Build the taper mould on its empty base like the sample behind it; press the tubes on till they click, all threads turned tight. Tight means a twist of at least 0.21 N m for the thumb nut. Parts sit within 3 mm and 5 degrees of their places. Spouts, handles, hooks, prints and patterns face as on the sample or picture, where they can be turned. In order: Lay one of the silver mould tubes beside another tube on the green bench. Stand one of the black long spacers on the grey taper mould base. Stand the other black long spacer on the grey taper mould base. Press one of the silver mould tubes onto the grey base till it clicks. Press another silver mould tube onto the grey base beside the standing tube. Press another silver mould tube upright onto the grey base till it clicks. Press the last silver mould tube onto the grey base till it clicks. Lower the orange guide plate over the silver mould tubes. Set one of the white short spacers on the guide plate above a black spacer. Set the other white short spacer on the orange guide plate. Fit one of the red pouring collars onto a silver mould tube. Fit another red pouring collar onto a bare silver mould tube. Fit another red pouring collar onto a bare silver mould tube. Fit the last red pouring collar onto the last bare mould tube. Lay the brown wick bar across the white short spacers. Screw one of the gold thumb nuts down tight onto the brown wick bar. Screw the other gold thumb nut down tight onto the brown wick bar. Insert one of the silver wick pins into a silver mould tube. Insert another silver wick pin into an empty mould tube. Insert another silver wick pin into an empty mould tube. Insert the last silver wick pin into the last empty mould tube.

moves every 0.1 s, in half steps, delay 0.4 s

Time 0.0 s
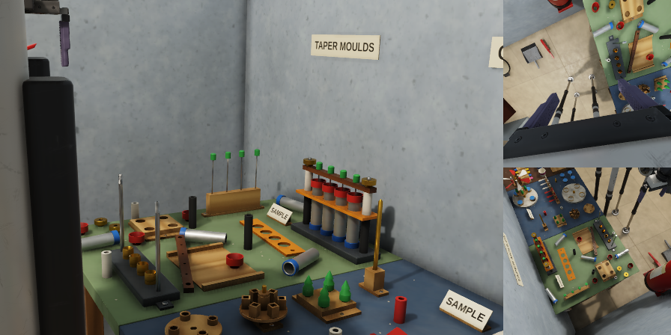C512 R405510484500600499593500537110e328489454

hold
B501501497
B504503491
B508506481
B512509471
B516512461
B520515453
B524518445
B527520438
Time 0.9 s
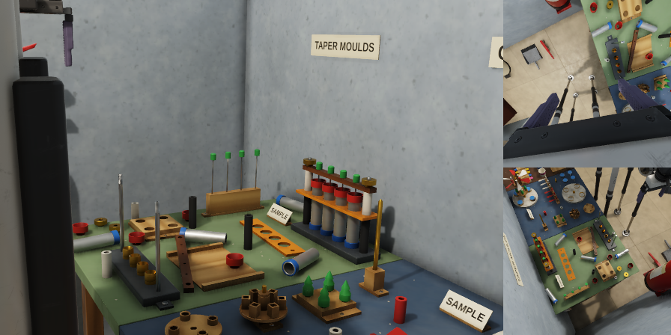C512 R407510486500600499594500534110e330489459

B530521431
B533522426
B535523421
B536525418
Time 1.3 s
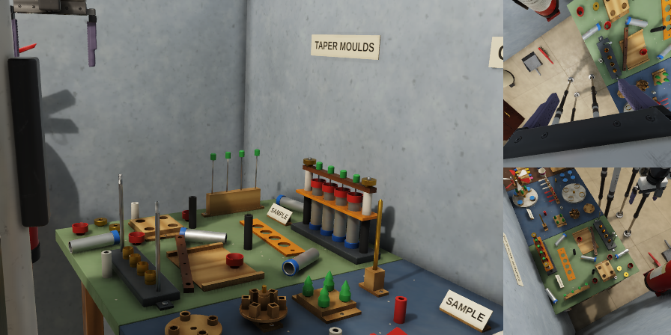C512 R418510491500600499598500521110e339489477

B536525416
B536525416
B536525417
B536525418
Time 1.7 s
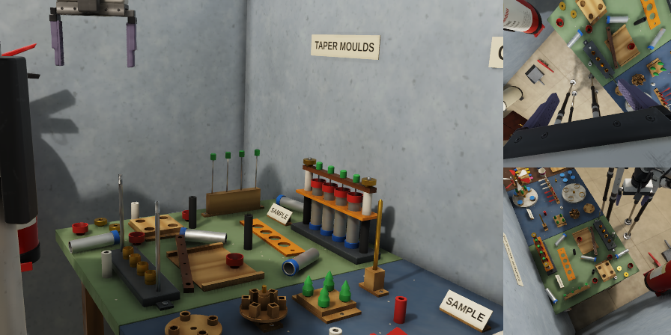C512 R435510496500600499600500500110e356489499

B535524421
B533522425
B530521430
B527519436
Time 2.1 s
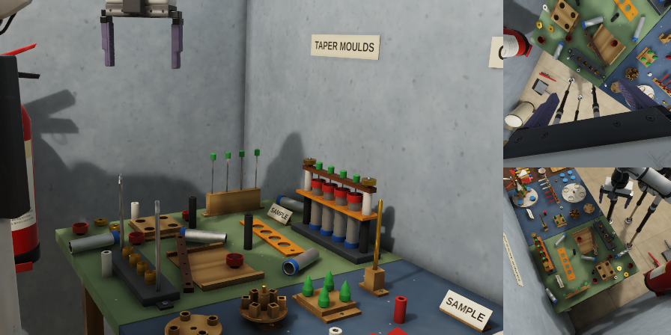C512 R456511496500600499597500476110e379489519

B524518444
B521515452
B517513460
B513509469
